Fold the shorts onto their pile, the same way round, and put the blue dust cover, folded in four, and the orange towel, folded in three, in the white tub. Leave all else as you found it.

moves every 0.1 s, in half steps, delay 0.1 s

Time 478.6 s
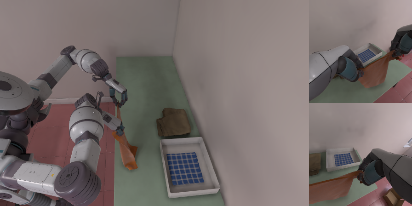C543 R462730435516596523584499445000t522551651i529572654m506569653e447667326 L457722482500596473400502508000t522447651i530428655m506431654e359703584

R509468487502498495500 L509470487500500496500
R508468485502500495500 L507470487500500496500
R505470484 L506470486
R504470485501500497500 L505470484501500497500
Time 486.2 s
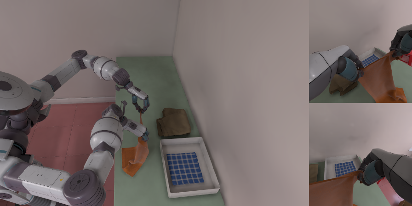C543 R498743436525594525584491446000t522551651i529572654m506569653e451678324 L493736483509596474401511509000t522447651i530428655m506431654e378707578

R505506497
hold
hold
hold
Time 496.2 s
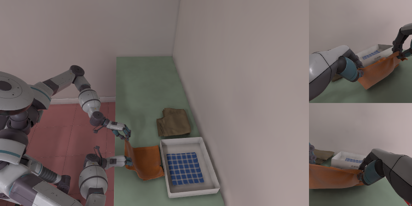C543 R474807427550580533587452485000t523552651i529572654m506569653e450731312 L467802474549585480413549495000t521447651i530428655m506431654e358744581

R470532497498492487500e481558489 L464536496499498489500e480524496
R469534496498492487500e482552491 L464536496500496487500e482528496
R470530495498494487500e479552490 L466534495500496487500
R471530496498494487500e473558487 L466534495499498489500
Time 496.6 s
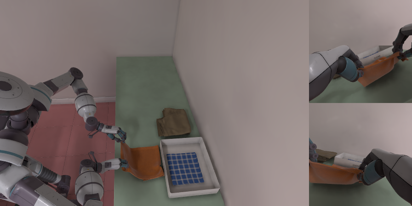C543 R467814426555576534582444491000t523552651i529572654m506569653e447742310 L459809473557580481418557493000t521447651i530428655m506431654e354749580

R470532495496492488500e467560483 L466538495499498489500
R470530495496492487500e466556481 L466536495500498487500
R469530496497492486500e474548488 L464536496501498488500
R470532497498492487500e473546491 L465536497501496488500
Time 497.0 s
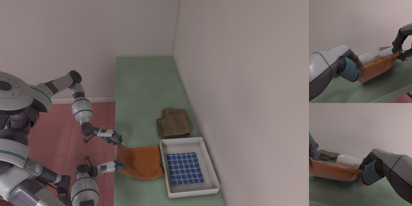C543 R461820425560572535577437497000t523552651i529573654m506569653e440755307 L452817472564574482424564492000t521447651i530428655m506431654e351755579

R471530496497494486500e466550486 L467538496500498487500
R473528496497494486500e461552484 L467538496500500487500
R469530496497494486500e462550486 L466538495502500486500
R470528497497494486500e472540494 L466536495502500486500
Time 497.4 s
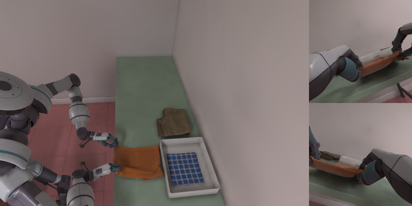C543 R455827424566566536571429502000t523552651i529573654m506569653e433765304 L445825471571568483430571491000t521447651i530428655m506431654e347761577

R474526497497494486500i500484494e482528500 L471534496503500487500
R477524498496494488500e479528497 L474532497502500490500
R483518497497496490500e473528491 L479526497500500491500
R487512497498498492500e477522489 L486516498501500493500
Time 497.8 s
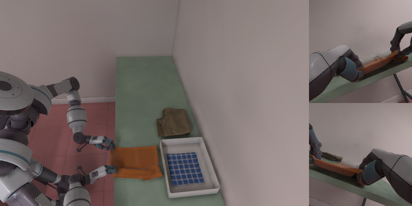C543 R450832424570561537563423507000t524553651i530573654m506569653e428773303 L439831471577561483437577492000t521447651i530428655m506431654e345767574

R495506498 L493508499
R497504499
hold
hold
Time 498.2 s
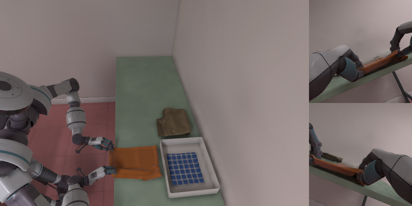C543 R448833424572559537561421507000t524553651i530573654m506569653e425776302 L438833470579559484439579493000t521447651i530428655m506431654e345769574

hold
R502498499
R504498500
R505498502t500511496i499487496m500497499
R507496501t498499500i500495498m500501500
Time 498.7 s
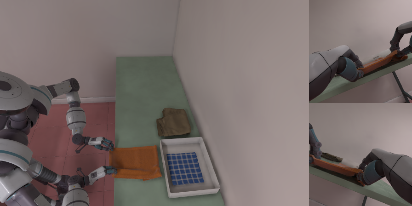C543 R449833424572559537561421507000t524552651i530573655m506569653e425776302 L438833470579560484439579493000t521447651i530428655m506431654e345769574

R506494499t498490502i500501500m500505501
R504494500t498491502i500501500m500504501
R503496501t498488502i500504500m500507501
R503496501t499494501i500502500m500502500
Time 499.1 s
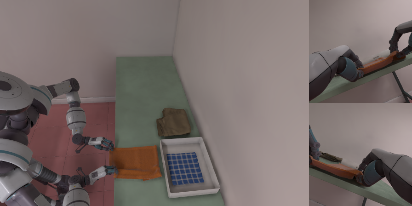C543 R450832424572559537561421507009t522544653i530574655m506573654e425775302 L438833470579560484439579493000t521447651i530428655m506431654e345769574

R503494501t500495500i500504500m500504500
R502494499t501500500i500501500m500501500
R502494499t500497500i500504500m500504500
R499496498t500499500i500502500m500502500
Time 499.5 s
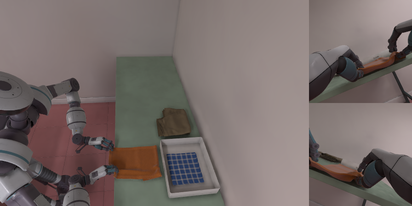C543 R450831424572559537561421507019t521538653i530577654m506577654e425774301 L438833470579560484439579493000t521447651i530428655m506431654e345769574

R495494498499500498500t500496500i500505500m500505500
R491494496500500496500t500499500i500501500m500501500
R486494494t500496500i500504500m500504500
R482494491500500496500t500498500i500501500m500501500
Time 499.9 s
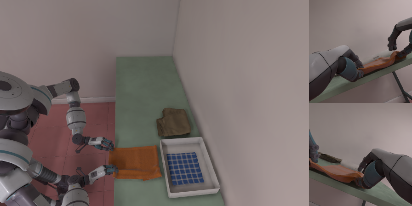C543 R449829423573558537560420507025t521535653i530581654m506581654e425774301 L438833470579560484439579493000t521447651i530428655m506431654e345769574

R482494491t500495500i500504500m500504500e498500496
R479496490501498497500t500499500i500501500m500501500
R481500489501500497500t500496500i500504500m500504500 L500500500
R483502488t500499500i500501500m500501500e479512484
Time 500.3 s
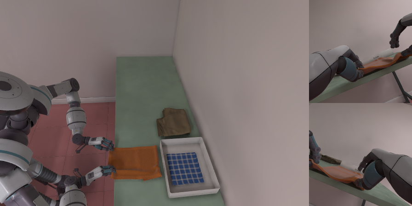C543 R445828421574556537558419508032t521531653i530584655m505584654e424775299 L438833470579560484439579493000t521447651i530428655m506431654e345769574

R484504486499500498500t500496500i500504500m500504500
R484508481t501499500i500501500m500501500
R484514481t501496500i500504500m500504500
R484518481t500499500i500501500m500501500
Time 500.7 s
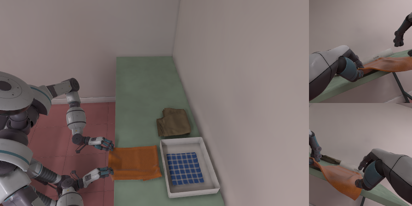C543 R441829418575555537557418508038t521529653i530587655m505588654e420776296 L438833470579560484439579493000t521447651i530428655m506431654e345769574

R486516480t500496500i500504500m500504500e474510479
R488516481t500499500i500501500m500501500e462514474
R489514483t500495500i500504500m500504500e470510479
R492510488t500493500i500507500m500506500
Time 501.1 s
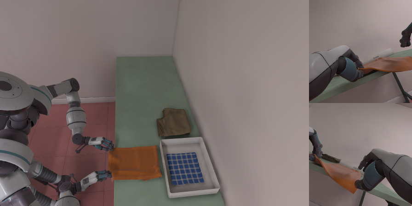C543 R438833414575555537557418508044t521526653i530590655m505591654e414778292 L438833470579560484439579493000t521447651i530428655m506431654e345769574

R497506495t500491500i500508500m500508500
Rt500494500
hold
hold
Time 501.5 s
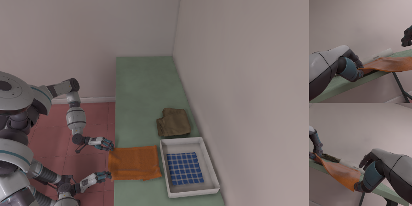C543 R438834413575555537557418508061t521517653i530598655m505599655e412779291 L438833470579560484439579493000t521447651i530428655m506431654e345769574

hold
hold
hold
R500502500t500501500m500499500
R499506507501500497500t500497500i500503500m500503500
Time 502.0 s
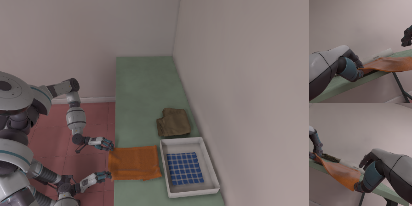C543 R438834413575555537557418508061t521517653i530599655m505599655e412779291 L438833470579560484439579493000t521447651i530428655m506431654e345769574

R498512514502500495500t500499500i500501500m500501500
R499514516502500495500t500496500i500504500m500504500
R501514515502500495500t500499500i500501500m501501500
R503514514501500493500t500496500i500504500m501504500
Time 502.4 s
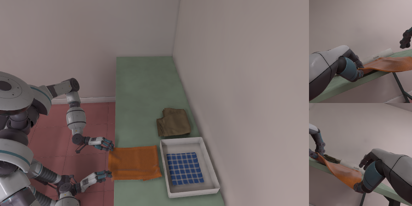C543 R438836415576552538554416507067t521515653i530602655m505602654e413782294 L438833470579560484439579493000t521447651i530428655m506431654e345769574

R504516512501500493500t500499500i500501500m500501500
R504514512502500495500t500496500i500504500m500504500
R504514509502500495500t500498500i500501500m500501500e507512519
R505512506501500493500t500495500i500504500m500504500e506510517
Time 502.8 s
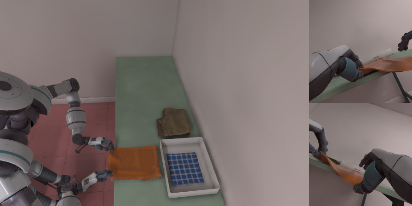C543 R439839418579548538550414506073t521512653i530605655m506605654e413785297 L438833470579560484439579493000t521447651i530428655m506431654e345769574

R507512505t500499500i499501500m500501500e503508514
R509512504501500497500t500496500i499504500m500504500
R512514501t500498500i500502500m500502500
R516514501t500495500i500505500m500505500
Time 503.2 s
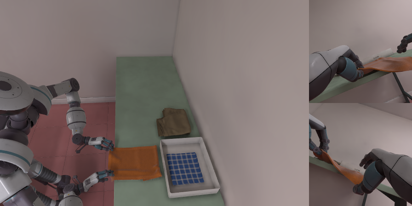C543 R441842419581545539547412505079t521508653i530608655m506608654e414787300 L438833470579560484439579493000t521447651i530428655m506431654e345769574

R519514502t500498500i500502500m500502500
R521512503t500496500i500504500m500504500
R522508504t500498500i500502500m500502500
R524504504t500495500i500505500m500505500
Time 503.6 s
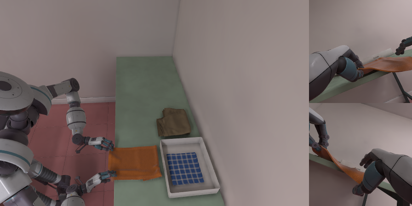C543 R445845419581545539547412505087t521504653i530612655m506612654e414787301 L438833470579560484439579493000t521447651i530428655m506431654e345769574

R521502503t500493500i500507500m500507500e513494507
R524500504
R527500504
R529500504
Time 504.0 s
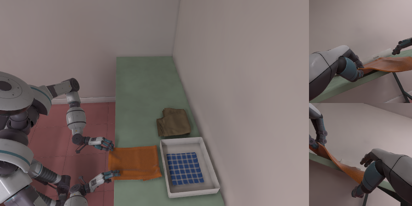C543 R450845420581545539547412505101t521497653i530619655m506619655e416786302 L438833470579560484439579493000t521447651i530428655m506431654e345769574

R526500503
R523500502
R517500503
R510500502
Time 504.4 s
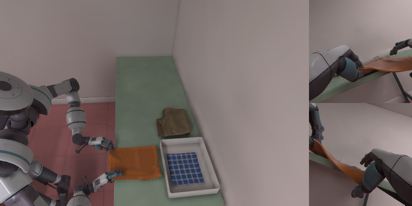C543 R456845421580545539547412505102t521497653i530619655m506619654e417785303 L438833470579560484439579493000t521447651i530428655m506431654e345769574

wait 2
Rt501501500i500499500m500499500
Rt501502500
R497498499t501500500
R490494498t500501500m500499500e503496501
R483492497t500506501i500496501m500497500e502498499
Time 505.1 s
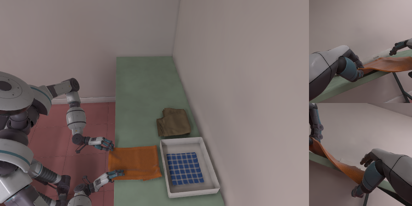C543 R456845421580545539547412505100t522498653i530618655m506618654e418785303 L438833470579560484439579493000t521447651i530428655m506431654e345769574

R479490497t500502500i500498500e496500497
R476490496t500502500m500499500
R479486497t500509500i500495500m500497500
R479490497t500500499i500500499
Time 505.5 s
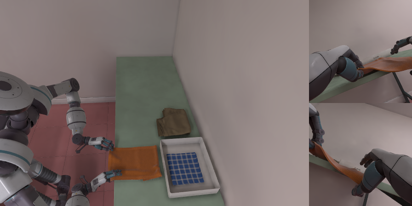C543 R452843420581545538547412505094t522501654i530616655m506616654e417785302 L438833470579560484439579493000t521447651i530428655m506431654e345769574

R481490498t500501500i500497500m500495500
R484490499t500502500i500496500m500495500
R487488497t500504500i500495500m500495500
R490488498i500496500m500495500
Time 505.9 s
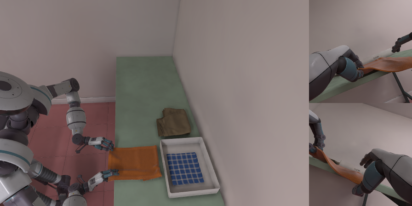C543 R448840420580545538547412505086t522505654i530612655m506611654e416785300 L438833470579560484439579493000t521447651i530428655m506431654e345769574

R490490498t500503500i500496500m500495500
R491490500t500503500i500495500m500495500e504498500
R493490499t500504500i500496500m500495500e505496502
R496490500i500496500m500495500
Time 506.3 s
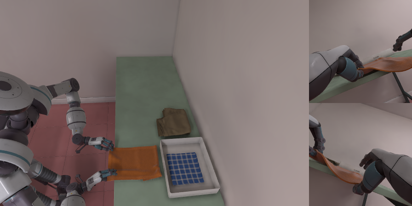C543 R445838419580545538547412505076t522509653i530606655m506605654e415784299 L438833470579560484439579493000t521447651i530428655m506431654e345769574

R496490500t500504500i500495500m500496500
R495490498t500504500i500495500m500495500
R495490498t500504500i500495500m500496500
R496490500t500505500i500495500m500495500
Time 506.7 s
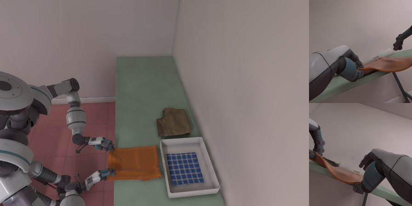C543 R444836419580545538547412505065t522514653i530600655m506599655e416784299 L438833470579560484439579493000t521447651i530428655m506431654e345769574

R496490500i500495500m500496500
R497490499t500505500i500495500m500496500
R497490499t500504500i500495500m500496500
R498490501t500504500
